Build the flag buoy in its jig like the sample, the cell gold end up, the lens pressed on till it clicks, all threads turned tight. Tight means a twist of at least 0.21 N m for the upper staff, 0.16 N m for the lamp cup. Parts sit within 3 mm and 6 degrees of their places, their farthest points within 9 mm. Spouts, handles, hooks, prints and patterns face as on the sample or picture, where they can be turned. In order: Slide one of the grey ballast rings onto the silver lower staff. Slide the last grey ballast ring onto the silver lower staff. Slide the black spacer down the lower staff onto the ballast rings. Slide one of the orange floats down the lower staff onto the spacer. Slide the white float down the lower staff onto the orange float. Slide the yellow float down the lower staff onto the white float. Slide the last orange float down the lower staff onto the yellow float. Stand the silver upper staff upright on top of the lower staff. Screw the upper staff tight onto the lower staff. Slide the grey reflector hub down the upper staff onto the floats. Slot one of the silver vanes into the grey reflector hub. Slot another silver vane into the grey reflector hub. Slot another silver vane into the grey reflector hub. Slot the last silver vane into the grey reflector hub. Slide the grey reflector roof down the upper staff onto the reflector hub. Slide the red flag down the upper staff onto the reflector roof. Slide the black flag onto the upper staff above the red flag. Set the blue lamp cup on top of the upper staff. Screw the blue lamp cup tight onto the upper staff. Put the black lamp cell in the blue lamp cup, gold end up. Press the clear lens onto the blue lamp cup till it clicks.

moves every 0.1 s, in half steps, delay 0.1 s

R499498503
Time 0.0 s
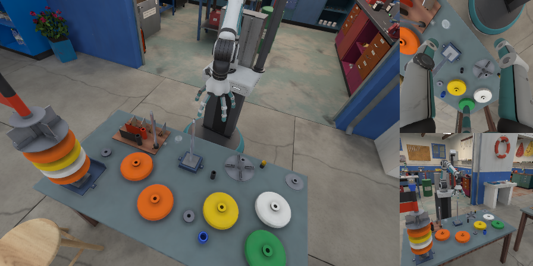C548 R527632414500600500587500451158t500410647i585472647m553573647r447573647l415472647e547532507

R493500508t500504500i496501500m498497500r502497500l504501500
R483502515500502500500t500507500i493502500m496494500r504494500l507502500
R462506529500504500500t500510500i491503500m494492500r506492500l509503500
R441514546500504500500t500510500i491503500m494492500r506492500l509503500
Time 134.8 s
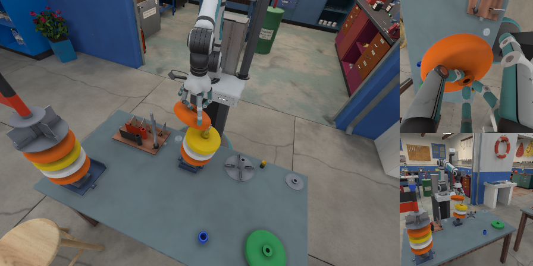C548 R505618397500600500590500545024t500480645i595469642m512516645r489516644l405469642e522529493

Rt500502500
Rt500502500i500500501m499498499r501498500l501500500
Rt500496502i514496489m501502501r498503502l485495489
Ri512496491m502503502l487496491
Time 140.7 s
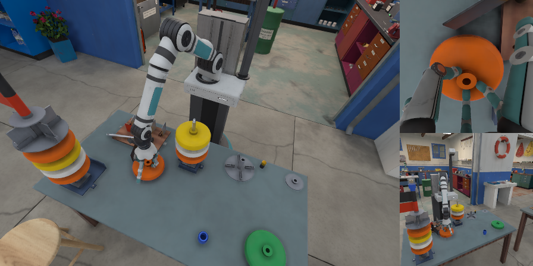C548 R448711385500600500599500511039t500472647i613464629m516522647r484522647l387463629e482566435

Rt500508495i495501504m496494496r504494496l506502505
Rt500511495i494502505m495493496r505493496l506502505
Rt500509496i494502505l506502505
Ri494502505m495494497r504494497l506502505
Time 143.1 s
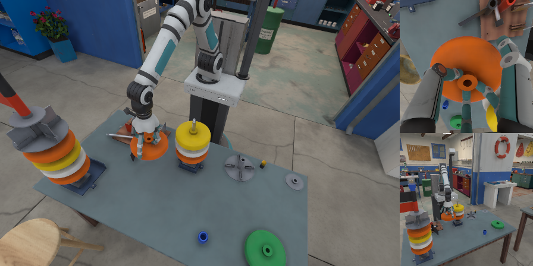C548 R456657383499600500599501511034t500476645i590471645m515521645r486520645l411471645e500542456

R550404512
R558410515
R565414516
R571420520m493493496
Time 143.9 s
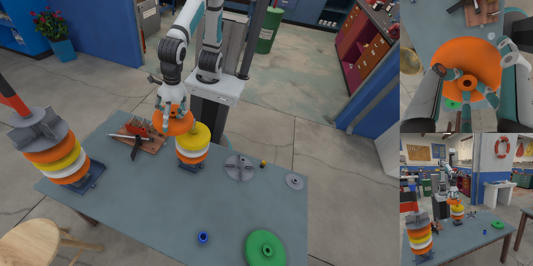C548 R488622391499600500599501510034t500476645i590471645m515521645r486520645l411471645e519530483

R585480532
R567488526
R549492519
R529496512
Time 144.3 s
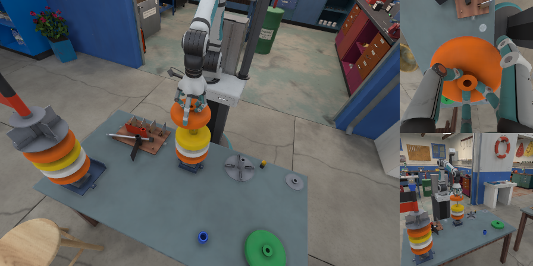C548 R502619396499600500599501510034t500476645i590471645m515521645r486520645l411471645e522529491

R514498507
R506498504
hold
hold
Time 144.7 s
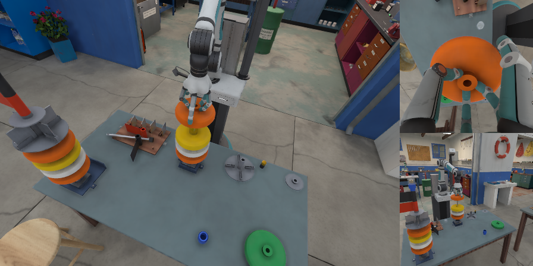C548 R505619397500600500599500511034t500476645i590471645m515521645r486520645l411471645e522529493

R499498503
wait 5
R496498502
hold
hold
hold
R499506503
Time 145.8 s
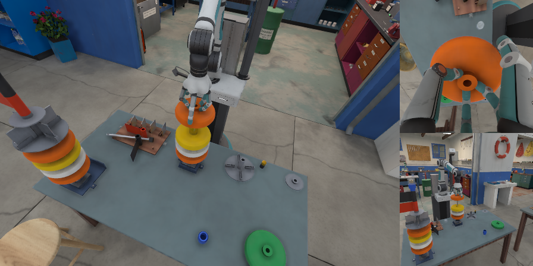C548 R505619397500600500599500511034t500476645i590471645m515521645r486520645l411471645e522529493

R498514501
R500520500
R500522500502500499500
R498522501
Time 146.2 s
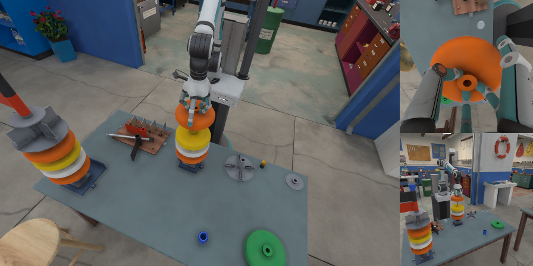C548 R505623396500600501599500511034t500476645i590471645m515521645r486520645l411471645e522529491

R496520502
R499522503
R499528503
R499542503
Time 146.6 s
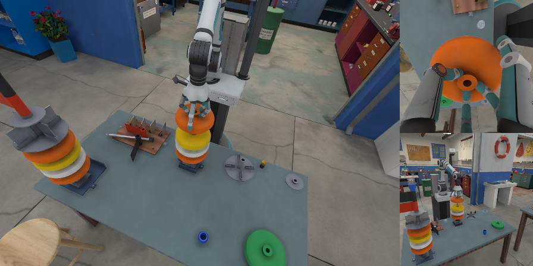C548 R505628396500600501599500511034t500476645i590471645m515521645r486520645l411471645e522529490

R499554503
R499552503m495492496r506495497
R499540503
R499524503
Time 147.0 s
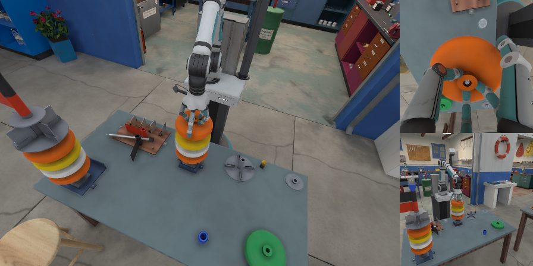C548 R505639396500600501599500511033t500476645i590471645m515521645r486520645l411471645e521530485

R499512503
hold
R499500503
hold
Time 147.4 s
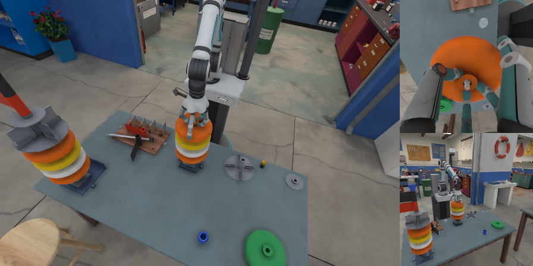C548 R505642396500600501599500511034t500475645i590471645m516521645r486520645l411471645e521530484

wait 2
Rt500504498m496496498r502497499
Rt500501500m500499500r500499500
Rt500499500m500501500r500501500
R499496503m501501500r500501500
R499486503t500499499
R499472503t500499500i502500499m501501500r499502500l498499499
R499456503t500495500i503499499m503504500r497505500l497499499
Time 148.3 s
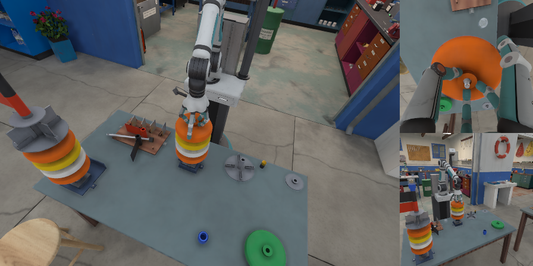C548 R505640396500600501599500511037t500473645i590471645m517522646r486521645l411471645e521530484

R499448503t500493501i512496493m504505500r495506500l489496494
R499458503t500493501i515495491m503505501r495506501l487496492
R499474503i514495490m502504501l487496492
R498486501t500497501i511496491r498502501l490496493
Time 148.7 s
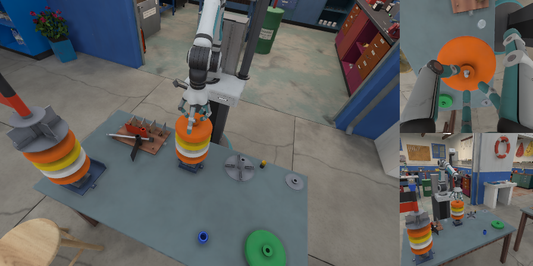C548 R505631397500600501599500511051t500466646i603467638m520527646r481527646l400468639e522530488

Ri507498494l492497494
R498498501i505499496l493498494
hold
Rl497499497
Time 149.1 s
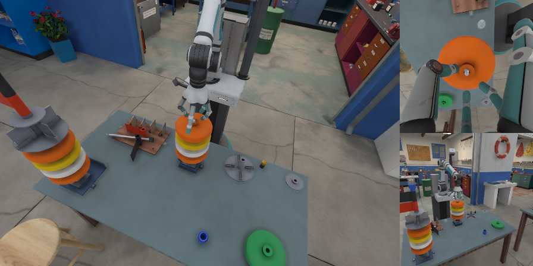C548 R505630396500600501599500511055t500464647i612464630m521529646r480529646l389464631e522530489

hold
R497498503t500502500m499499500r501499500
R493496505500504500500t500505500m497496500r502496500
R489494505500510500500t500505500
R480490508500520500500t500505500m497496500r503496500
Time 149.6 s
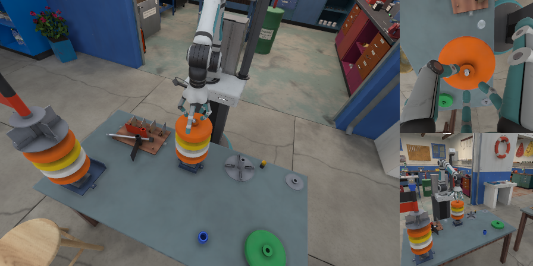C548 R505630396500600501600500509051t500466647i612464630m520527646r480527647l387463629e522530489

R470488512500530500500t500505500m497496500r503496500
R464490513498536501500t500504500i500500499m497496500r503496500
R462494513498538501500t500504499i499500500m498497499r502497499l501500501
R462496513500538500500t500501500i501499499m500499500r501499500l499500500
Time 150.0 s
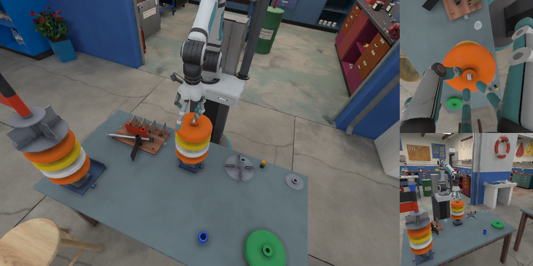C548 R499628398500600501599500490039t500473647i612464630m516523647r484523647l387463629e522529490

R463500515500538500500t500503499i501499500m498498499r502498499l500500501
R460504514500538500500t500508496i498501502m496494497r504494497l505502504
R460508514500538500500t500499500i499500501m500500501r500500501l501500500
R460510514500538500500i501500499r499502501
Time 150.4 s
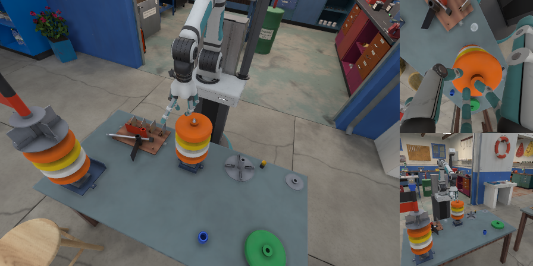C548 R491628401500600500593500462031t500477645i613463629m514519645r486519645l389464631e521529491

R461512516500538500500m502503502
R461514516500540500500l499500499
R461516516500540500500
R461518516501538502500l500500501
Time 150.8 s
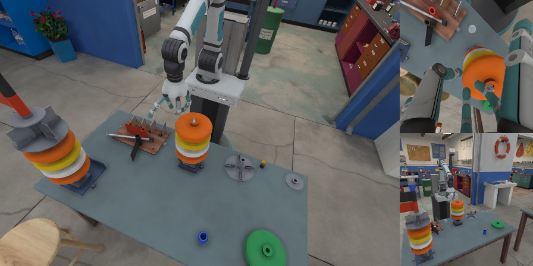C548 R483631404501600500578499437036t500474646i611464631m515521647r485521646l388463629e520529490

R461520516501538502500
R461520516500538500500l499500500
R462520518500538500500
R462522518498538501500
